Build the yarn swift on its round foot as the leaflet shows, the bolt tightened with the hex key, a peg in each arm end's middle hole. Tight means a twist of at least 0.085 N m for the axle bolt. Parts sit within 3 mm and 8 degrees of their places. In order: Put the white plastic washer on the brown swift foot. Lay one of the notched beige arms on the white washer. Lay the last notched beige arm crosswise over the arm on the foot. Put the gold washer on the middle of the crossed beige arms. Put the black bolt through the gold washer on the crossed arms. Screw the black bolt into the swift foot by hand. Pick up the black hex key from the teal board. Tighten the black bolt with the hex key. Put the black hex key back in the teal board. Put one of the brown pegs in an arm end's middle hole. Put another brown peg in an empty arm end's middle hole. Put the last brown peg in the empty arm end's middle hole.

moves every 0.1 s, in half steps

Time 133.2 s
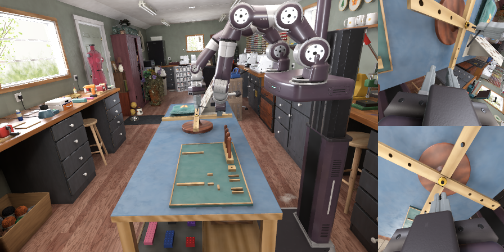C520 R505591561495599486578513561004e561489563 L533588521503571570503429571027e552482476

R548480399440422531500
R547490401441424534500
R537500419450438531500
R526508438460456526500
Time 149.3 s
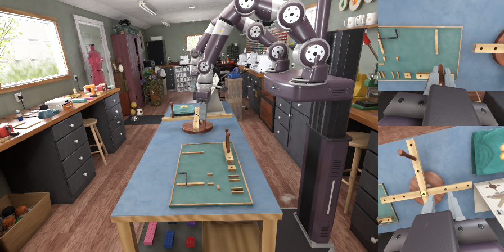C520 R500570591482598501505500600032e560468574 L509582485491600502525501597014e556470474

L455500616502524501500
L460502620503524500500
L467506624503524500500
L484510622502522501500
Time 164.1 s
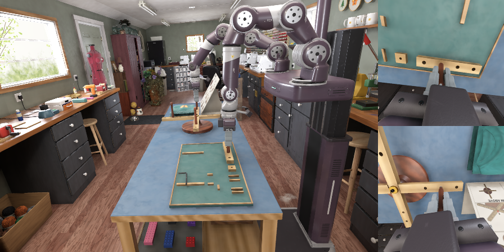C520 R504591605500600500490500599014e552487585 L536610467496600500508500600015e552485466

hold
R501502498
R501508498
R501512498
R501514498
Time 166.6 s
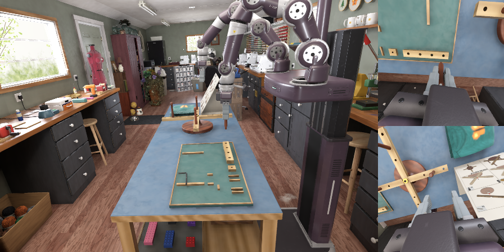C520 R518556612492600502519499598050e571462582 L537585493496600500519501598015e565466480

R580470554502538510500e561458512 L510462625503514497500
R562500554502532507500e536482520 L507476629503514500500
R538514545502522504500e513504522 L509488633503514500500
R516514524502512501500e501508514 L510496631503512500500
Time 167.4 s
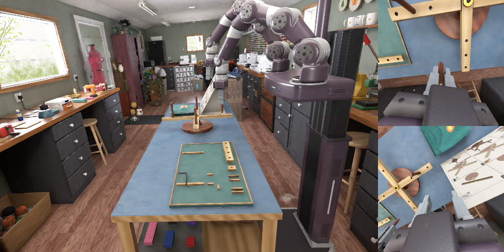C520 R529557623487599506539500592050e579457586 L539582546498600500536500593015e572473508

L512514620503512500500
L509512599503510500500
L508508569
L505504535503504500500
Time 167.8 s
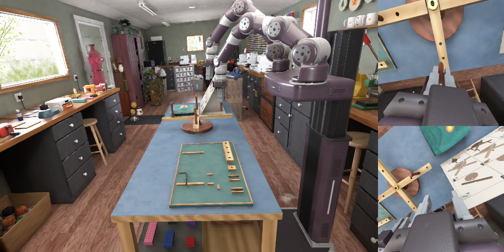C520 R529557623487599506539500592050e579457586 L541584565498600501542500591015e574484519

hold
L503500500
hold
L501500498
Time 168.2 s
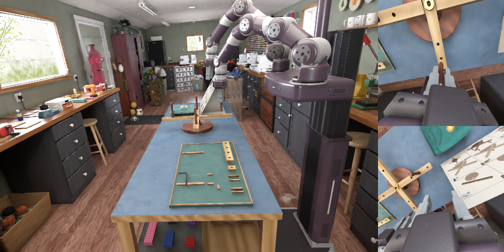C520 R529557623487599506539500592050e579457586 L541585565498600502542499591015e574485520

L500512500
L497524500500500503500
L497528500
L497524500
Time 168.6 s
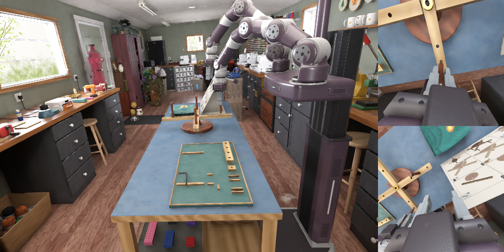C520 R529557623487599506539500592050e579457586 L540590566497600502542500591015e573488521

hold
L501504498
hold
L503498497
hold
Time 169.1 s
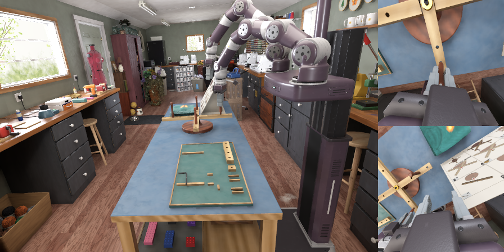C520 R529557623487599506539500592050e579457586 L540591566497600502542500591015e573490521

L503502497
L503506497
L503510497
L501512498
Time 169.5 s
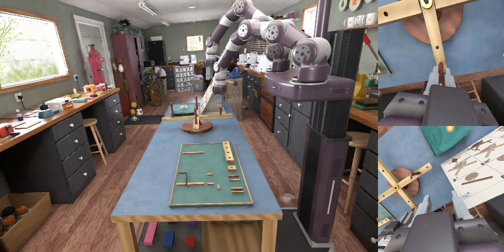C520 R529557623487599506539500592050e579457586 L540593566497600502542500591015e572491521

L501516498
L503516497
L503510497
hold
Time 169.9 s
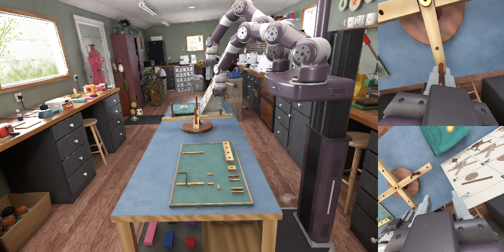C520 R529557623487599506539500592050e579457586 L540596566497600502542500591015e572493522

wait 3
L503498497
hold
hold
L503498497500500500535
hold
hold
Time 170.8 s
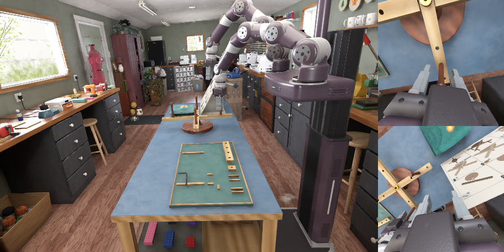C520 R529557623487599506539500592050e579457586 L540596566497600502542500591050e572493522

hold
L503484497
L503458497
L504426495
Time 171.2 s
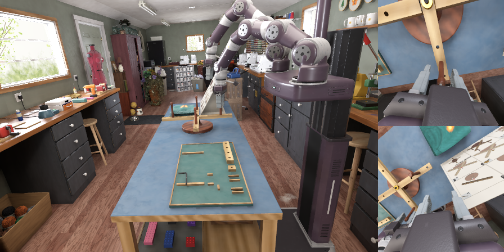C520 R529557623487599506539500592050e579457586 L540590566497600502542500591050e573490521

L504398495500498500500
L506380490498488499500
L510374479498472499500
L513396453498460496500
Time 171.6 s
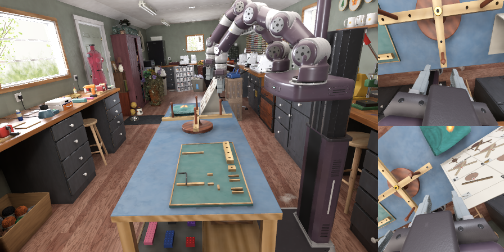C520 R529557623487599506539500592050e579457586 L541566563497600502530499595050e577475515

L520442420498458496500
L522484409498462496500
L520508423498472496500
L514514449497482497500
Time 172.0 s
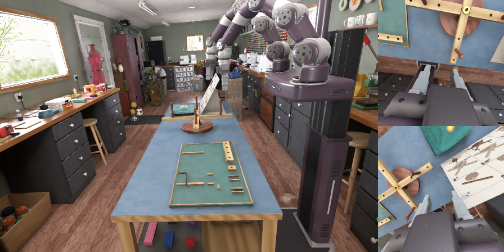C520 R529557623487599506539500592050e579457586 L545563547499600501507499600050e580464505

hold
hold
L504500498
hold
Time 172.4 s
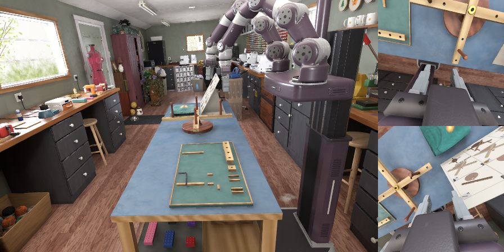C520 R529557623487599506539500592050e579457586 L545564546499600500505500600050e580463504

hold
hold
hold
hold
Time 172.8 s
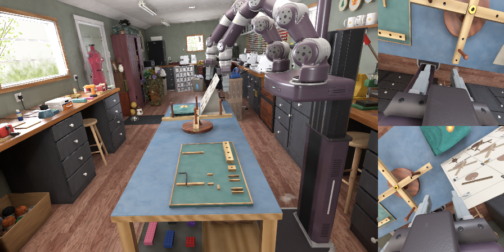C520 R529557623487599506539500592050e579457586 L546564546499600500505500600050e580463504

hold
hold
hold
hold
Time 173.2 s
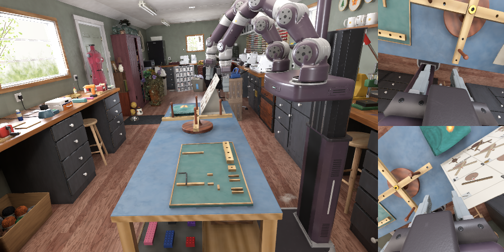C520 R529557623487599506539500592050e579457586 L546564546499600500505500600050e580463504

hold
hold
hold
hold
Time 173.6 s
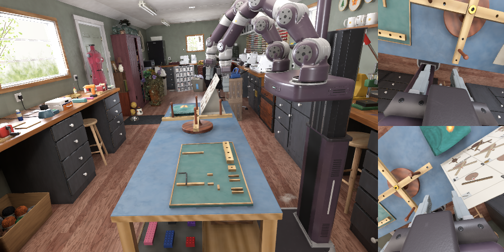C520 R529557623487599506539500592050e579457586 L546564546499600500505500600050e580463504

done
